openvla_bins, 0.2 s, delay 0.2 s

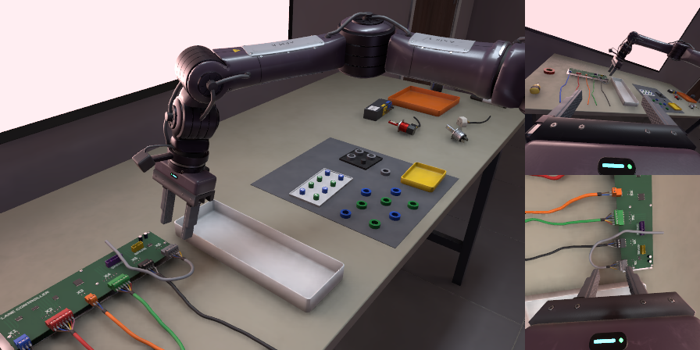R -156 90 819, -21 88 42, -75 -43 51, 47. L 124 200 345, -52 -31 79, 81 -48 34, 110. Camera 589, 1 -87 -49

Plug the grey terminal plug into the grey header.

135 121 117 133 124 137 154 128 128 128 128 128 128 255
